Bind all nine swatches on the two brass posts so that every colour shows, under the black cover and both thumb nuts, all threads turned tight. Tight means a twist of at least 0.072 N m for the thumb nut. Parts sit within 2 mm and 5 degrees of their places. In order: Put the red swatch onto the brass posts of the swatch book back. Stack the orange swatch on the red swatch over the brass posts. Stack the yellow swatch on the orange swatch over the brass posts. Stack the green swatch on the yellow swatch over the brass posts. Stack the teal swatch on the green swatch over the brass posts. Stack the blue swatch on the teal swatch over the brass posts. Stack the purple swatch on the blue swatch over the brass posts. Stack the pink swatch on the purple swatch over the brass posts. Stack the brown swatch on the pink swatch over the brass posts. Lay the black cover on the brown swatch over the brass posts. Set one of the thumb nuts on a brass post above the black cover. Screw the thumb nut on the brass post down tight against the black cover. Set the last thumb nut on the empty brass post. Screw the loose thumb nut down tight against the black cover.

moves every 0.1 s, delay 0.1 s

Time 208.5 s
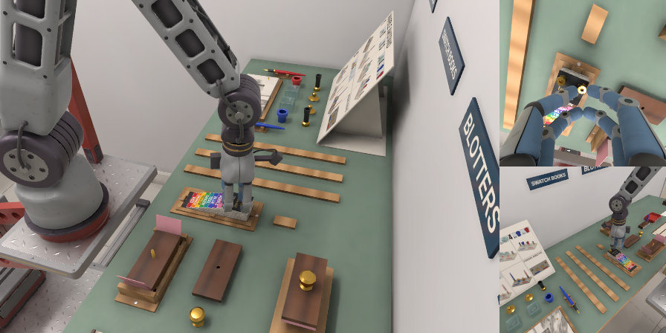C540 R492645390493600498523500403012t518486646i518514646m482507644r482492644e437508392

R506500494499442500500i500501500m500506502r500495502
R507500495499442500500m500506502r500494502
R507500497500443500500m500505502r500495502
R508500498500443500500
R509500500500442500500t500499501m500502501r500498501
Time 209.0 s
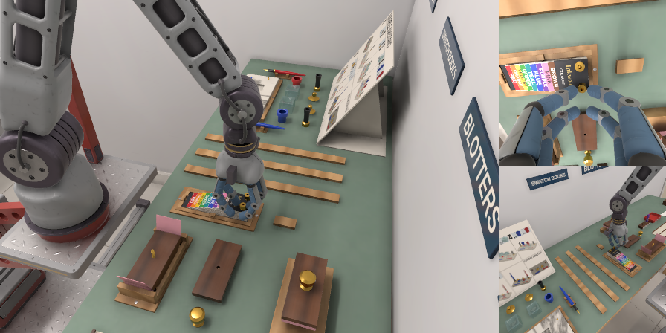C540 R495645386498600493597500475014t518485646i518515646m482513646r482487646e438508392

R508500502499442500500
R507500504499443499500
R506500505500443500500r500499500
R506500506500444500500
R504501507500445500500
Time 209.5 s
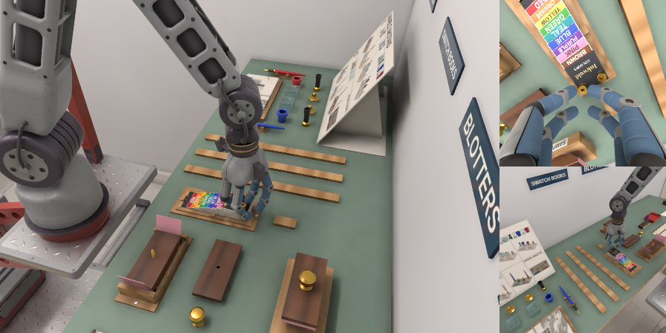C540 R499645388505600495568500573015t518484647i518515646m482515646r482485646e438508392

R502503508499445500500
R501504507499446500500
R500503506500455500500
R499502504500468500500
R499501503500482500500
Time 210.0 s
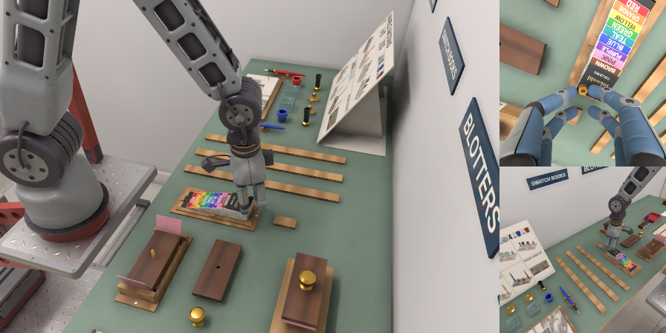C540 R501647392507600501478500597016t518484647i518516646m482515646r482484646e439508392

hold
hold
R500500499500502500500t500502499m500499500r500501500
R500500499500504500500t500505499i500496500m500496500r500504500
R500500498500512500500t500505500m500495500r500505500
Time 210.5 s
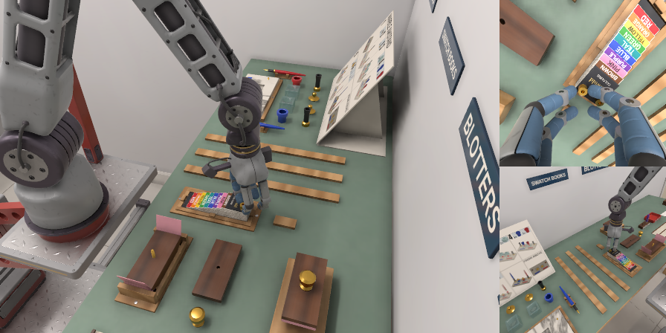C540 R500647392506600502463500593015t518484647i518516646m482515646r482484646e439508392

R500500497500522500500t500504500i500501500r500505500
R500500495500536500500t500504498i500493497m500494497r500506497
R500500493501548500500t500509495i500484493m500487493r500513493
R499500492501554500500t501512494i500480491m500484492r500515492
R497500492500555500500t501513494i500479491m500486493r500514493
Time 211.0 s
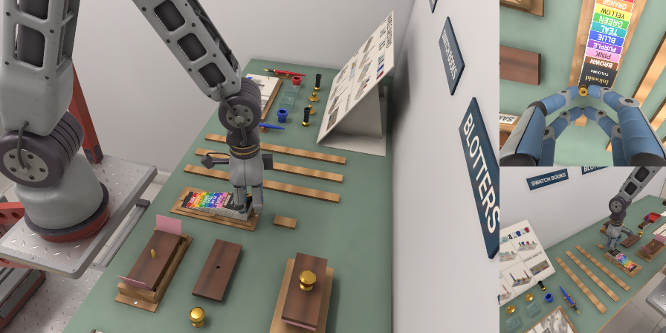C540 R500647390507600499515500599010t518488646i518514646m482507644r482493644e439508392

R495500494500556500500t500513494i500479490m500486493r500514493
R494499495500557500500t500514494i500478490m500485493r500515493
R493499496500558500500
R492500497501558500500t500515493
R492500499501557500500
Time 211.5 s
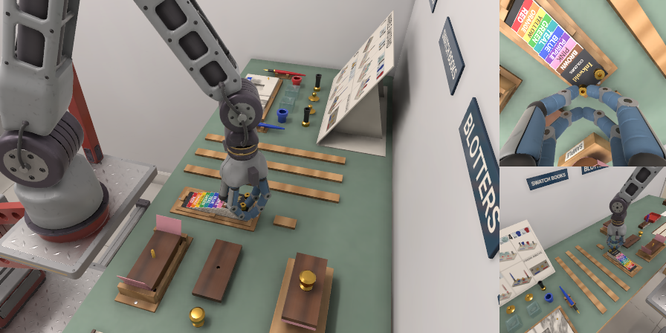C540 R498647387503600493594500535008t518489646i518513646m482505643r482494643e439508392

R492500500501557500500
R492500503500558500500t500514494i500480491m500486493r500514493
R493500504500558500500
R494500506501558500500
R495500507501558500500m500487493r500513493
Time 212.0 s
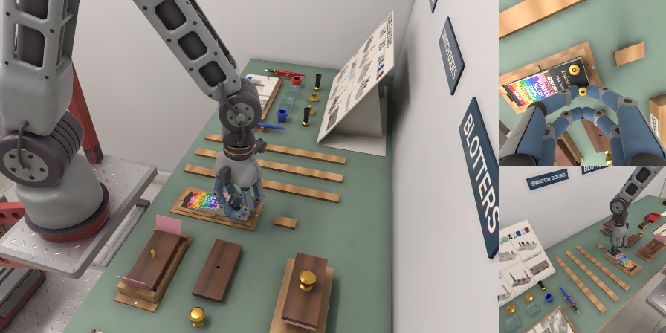C540 R493647387496600494575500434008t518488646i518513646m482505644r482494644e439508392

R497500507501557500500
R499500508501557500500t500513494i500481492m500488494r500513494
R500500508500558501500r500512494
R502500508500557501500i500482492
R503500506500546500500
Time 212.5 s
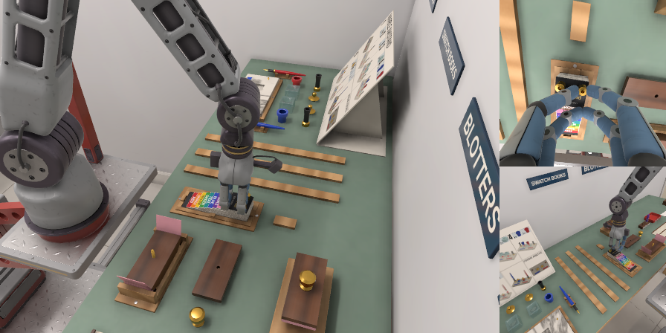C540 R492647392493600501477500403008t518488646i518513646m482505644r482494644e439508392

R502500503500532500500
R501500501501518500500
hold
R500500500500501500500
hold
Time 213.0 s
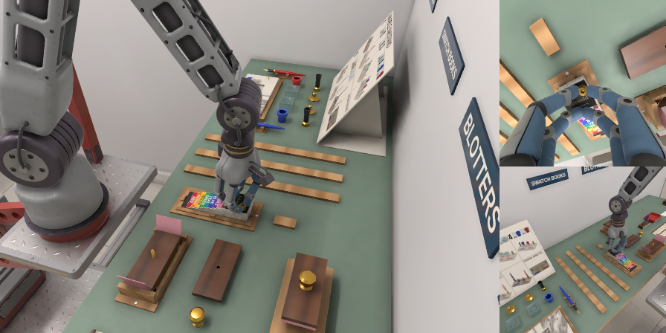C540 R493647394495600505431500427008t518488646i518513646m482505644r482494644e439508392

hold
R500500500500499500500t500511495i501485493m500490495r500510495
R499499500500496500500t500505498i500494498m500496498r500504498
R498497498500488500500t500499500i500500501m500501500r500499500
R498495497500477500500i500501500
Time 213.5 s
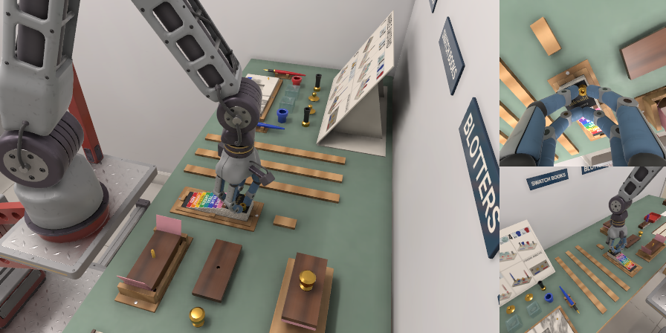C540 R493647394495600505433500426009t518488646i518513646m482505644r482494644e439508392

R498496495499462500500
R498498493499450499500t500500499i500501500m500501500r500499500
R498500492500444500500t500499500i500502500
R500500492500443500500t500499500i500501500m500501500r500499500
R503500492499443500500t500499500
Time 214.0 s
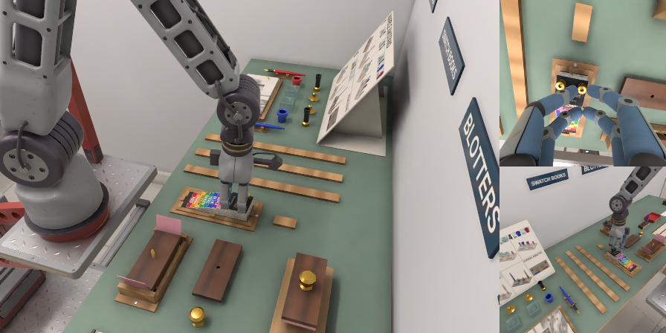C540 R492645391493600500502500400013t518486646i518514647m482507644r482492644e437508392

R504500492499442500500
R506500494499442500500
R507500495500443500500
R507500497500443500500
R508500498500443500500m500504501r500497501
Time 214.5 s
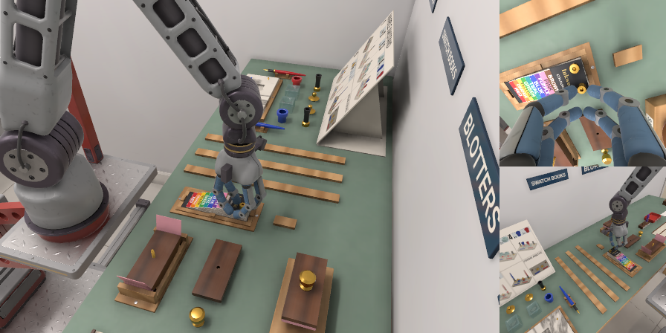C540 R494645387497600494589500454014t518485646i518515646m482508644r482491644e438508392

R508500500499442499500m500505501r500496501
R508500502499442499500i500501500m500506502r500495502
R508500504500443500500
R507500505500443500500m500503501r500497501
R505500506499444500500
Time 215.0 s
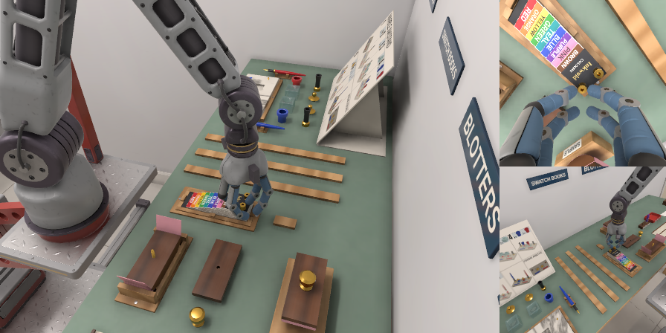C540 R499645387504600494582500557015t518485646i518515646m482513646r482487646e438508392

R504501507499445500500
R503503507500445500500m500501500
R501504507500446500500
R499503507499455500500
R499502505499468500500
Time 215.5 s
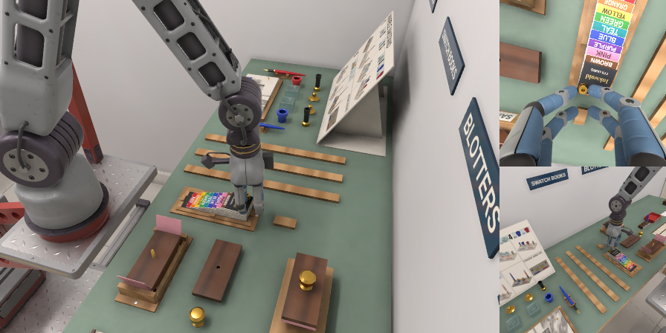C540 R501646391507600501493500600015t518485646i518516646m482515646r482485646e439508392

R499500502500482500500
hold
R500500500r500499500
R500501500500500500500
hold
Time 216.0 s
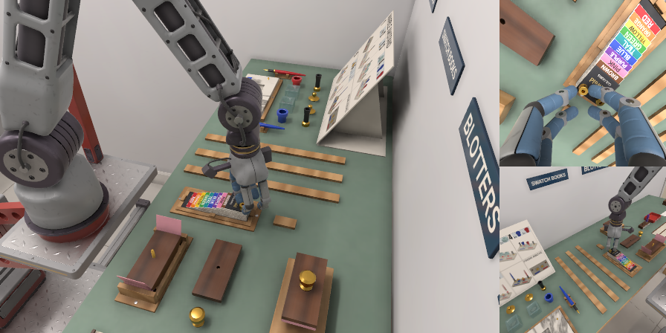C540 R500647392506600502462500593015t518485646i518516647m482515646r482484646e439508392

R500500500i500499500
R500500500500501500500t500504500i500496500m500496500r500504500
R499500500500503500500i500495500
R500500499500511500500t500504500i500499500r500504500
R500500497500520500500t500501500i500497499r500501500
R501500495501533500500t500507497i500489495m500491496r500509496
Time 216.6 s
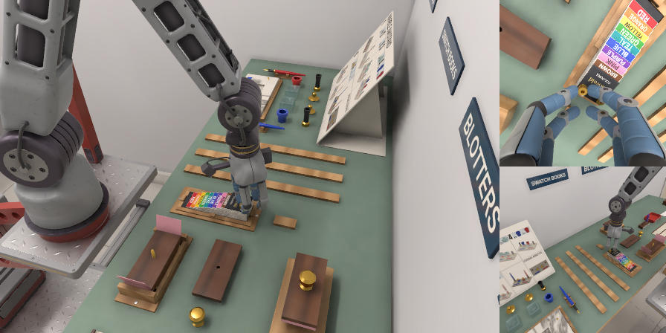C540 R500647392507600502474500596012t518487647i518515647m482512646r482488646e439508392

R500500493501546500500t500513494i500480491m500483492r500517492
R499500493500553500500t500515493i500478490m500482491r500518491
R497500493500555500500t500515493i500478490m500486493r500514493
R496500493500556500500
R494500494501557500500
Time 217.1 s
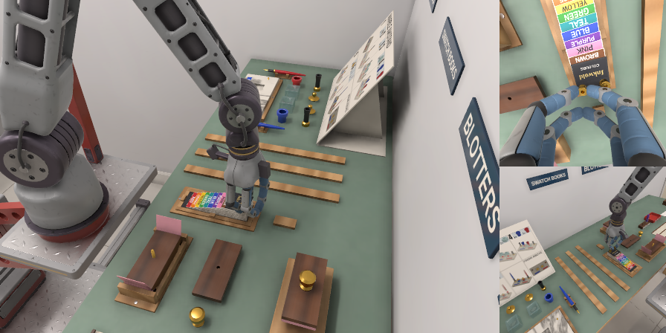C540 R500647388506600496559500581008t518488646i518513646m482505643r482494643e439508392

R493500496501557500500m500487494r500513494
R492500497500558500500
R492500499500558500500
R492500501501558500500t500514494i500480491m500488494
R492500502501557500500
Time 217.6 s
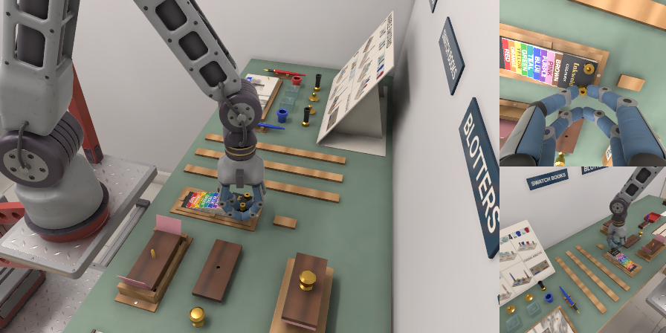C540 R495647387499600493599500486008t518488646i518513646m482505644r482494644e439508393

R493500504501557500500r500512494
R494500505501558500500i500481492
R495499507500558501500t500513494
R497499508500557501500m500489495r500511495
R498500508501557500500
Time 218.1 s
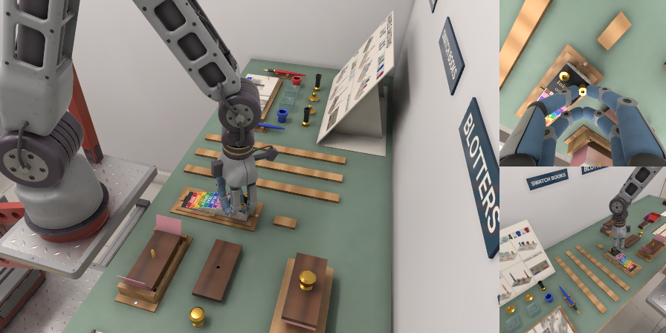C540 R492647390493600497535500406009t518488646i518513646m482505644r482494644e439508393

R500500508501558500500
R502500508500558500500
R503500506500549500500i500482492m500490495
R502499504500535500500r500510495
R502500502500521500500
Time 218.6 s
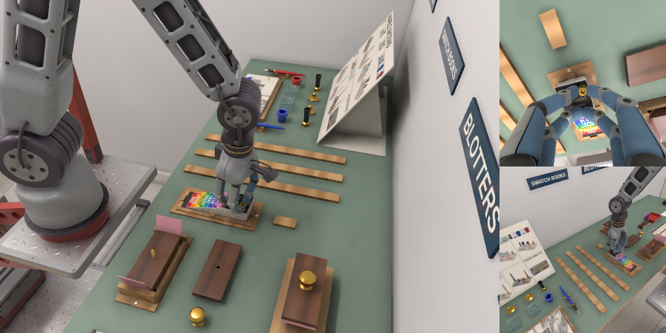C540 R492647394494600504441500419009t518488646i518513646m482505644r482494644e439508393

R501500501
hold
hold
Rt501512494i499484493
R500499500500499500500t500506498i500492497m500495498r500505498
R499499499500496500500t499500500i500499500m500500501r500500501
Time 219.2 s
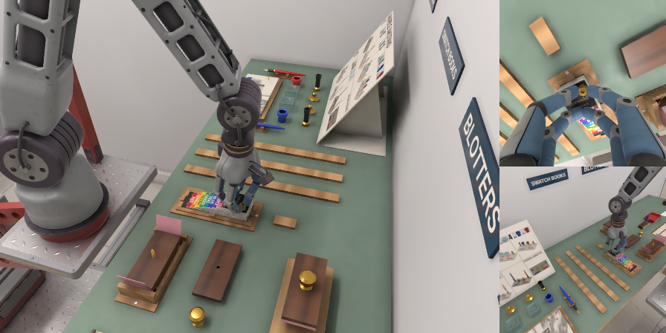C540 R493647394495600504431500427009t518488646i518513646m482505644r482494644e439508393

R499497498500488500500t500499500i500501500m500501500r500499500
R498495497500478500500
R497496495500462500500t500500499i500501499m500501499r500499499
R497498493500449500500t500499500i500501500m500501500r500499500
R499500492500444500500t500499500i500502500m500502500r500498500
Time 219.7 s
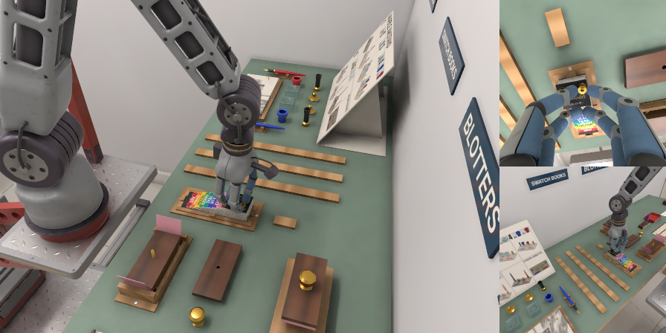C540 R492646393493600503461500408012t518486647i518514646m482507644r482492644e438508392

R501500492499443500500t500499500i500501500m500501500r500499500
R502500492499443499500m500504501r500496501
R503500493500443500500m500505501r500496501
R505500493500442500500m500505502r500495502
R507500495499442500500m500504501
